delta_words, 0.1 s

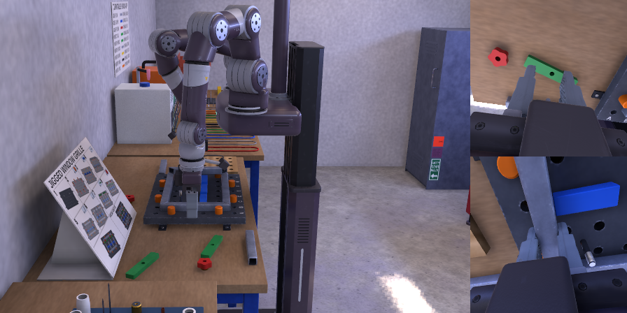R -138 620 1855, 0 100 0, 5 0 -100, 25. L -109 566 1337, 0 100 0, -4 0 100, 35. Base. Camera 692, 0 29 96, 100 -2 0

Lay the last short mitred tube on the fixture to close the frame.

R right 1 down 4 close 25 L right 0 B500500500
